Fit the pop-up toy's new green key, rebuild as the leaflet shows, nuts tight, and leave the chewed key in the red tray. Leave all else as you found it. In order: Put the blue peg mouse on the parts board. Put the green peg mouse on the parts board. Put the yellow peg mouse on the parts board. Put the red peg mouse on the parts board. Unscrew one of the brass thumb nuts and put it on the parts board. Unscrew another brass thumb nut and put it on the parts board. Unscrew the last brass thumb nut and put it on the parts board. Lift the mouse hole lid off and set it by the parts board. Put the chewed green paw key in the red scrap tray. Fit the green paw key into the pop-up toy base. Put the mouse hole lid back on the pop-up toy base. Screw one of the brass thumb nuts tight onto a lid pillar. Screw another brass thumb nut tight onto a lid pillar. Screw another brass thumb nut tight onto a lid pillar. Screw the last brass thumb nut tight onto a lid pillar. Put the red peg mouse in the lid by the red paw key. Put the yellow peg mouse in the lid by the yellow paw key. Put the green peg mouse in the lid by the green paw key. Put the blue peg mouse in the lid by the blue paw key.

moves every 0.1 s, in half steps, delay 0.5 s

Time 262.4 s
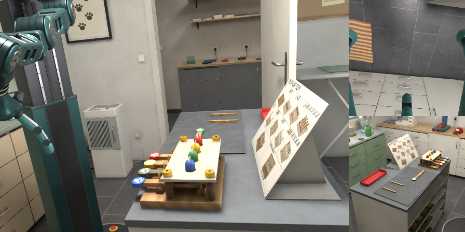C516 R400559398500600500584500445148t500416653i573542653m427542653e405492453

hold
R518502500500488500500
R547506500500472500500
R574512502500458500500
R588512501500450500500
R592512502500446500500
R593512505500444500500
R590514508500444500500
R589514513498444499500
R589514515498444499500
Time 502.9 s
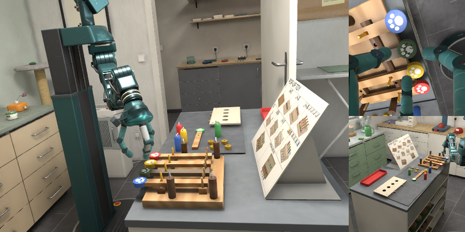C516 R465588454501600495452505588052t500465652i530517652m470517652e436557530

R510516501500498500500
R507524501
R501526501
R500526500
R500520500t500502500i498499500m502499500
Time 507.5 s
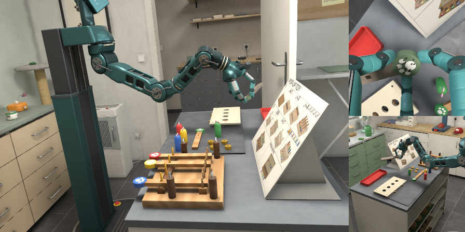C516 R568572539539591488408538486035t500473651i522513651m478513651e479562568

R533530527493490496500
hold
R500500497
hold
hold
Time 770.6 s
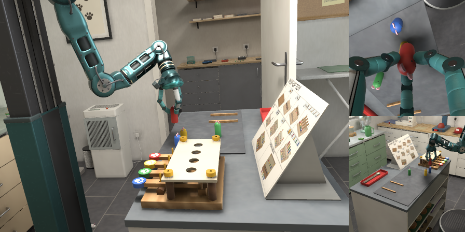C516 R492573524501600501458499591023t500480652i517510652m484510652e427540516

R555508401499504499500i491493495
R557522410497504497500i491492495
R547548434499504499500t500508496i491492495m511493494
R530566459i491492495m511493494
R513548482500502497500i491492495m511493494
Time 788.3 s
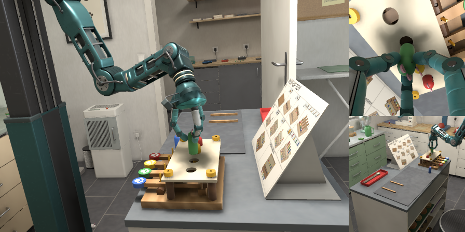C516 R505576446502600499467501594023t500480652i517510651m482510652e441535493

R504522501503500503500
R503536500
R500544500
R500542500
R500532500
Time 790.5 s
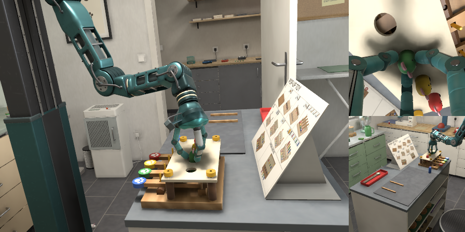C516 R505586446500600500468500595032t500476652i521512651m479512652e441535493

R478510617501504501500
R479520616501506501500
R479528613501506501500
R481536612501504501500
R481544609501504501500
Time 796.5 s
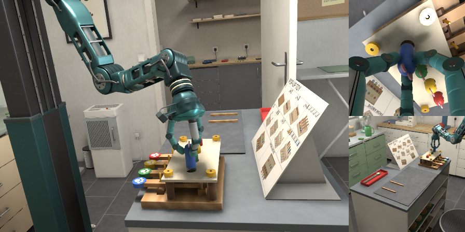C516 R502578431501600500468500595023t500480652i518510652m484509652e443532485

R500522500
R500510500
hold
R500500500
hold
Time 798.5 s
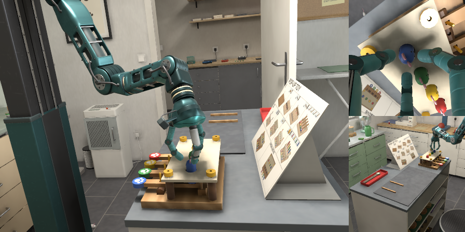C516 R502582431500600500468500595038t500472652i524514652m477513652e442532486

R463474531
hold
hold
hold
hold
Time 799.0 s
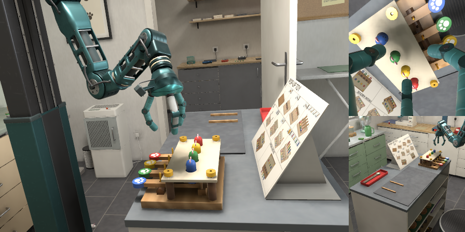C516 R488562443501600499468501595070t500457652i537522652m463521652e435537492

hold
hold
hold
hold
hold
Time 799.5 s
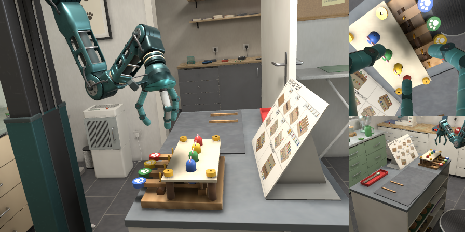C516 R485560446500600500468500595070t500456652i538522652m462522652e433538493

hold
hold
hold
hold
hold
hold
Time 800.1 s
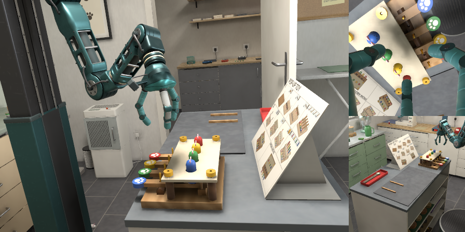C516 R485560446500600500468500595070t500456652i538522652m462522652e433538493

hold
hold
hold
hold
hold
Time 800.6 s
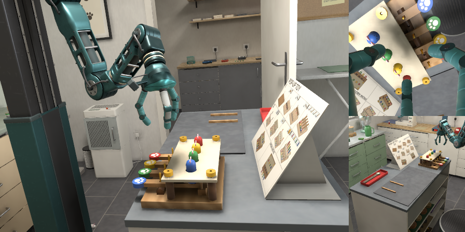C516 R485560446500600500468500595070t500456652i538522652m462522652e433538493

hold
hold
hold
hold
hold
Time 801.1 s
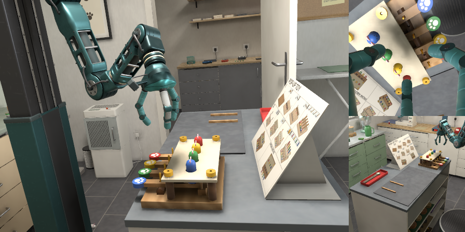C516 R485560446500600500468500595070t500456652i538522652m462522652e433538493

done
